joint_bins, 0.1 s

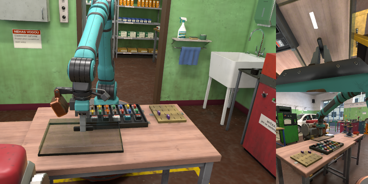R joints 38 19 97 0 64 81, 652 -464 79, 0 0 -100, 88 -48 0, 12. Camera 1367 -803 532, -72 60 -36, 62 78 7

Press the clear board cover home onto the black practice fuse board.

126 122 133 128 129 128 0
